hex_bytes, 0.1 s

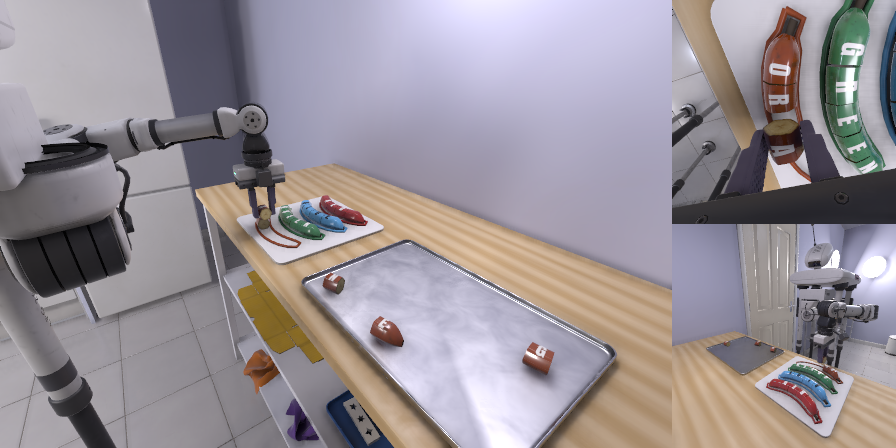R -187 313 735, -1 100 0, 87 0 49, 32. Base. Camera 379, -1 43 90, 100 2 0

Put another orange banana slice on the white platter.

80180085B800800800B65800800800
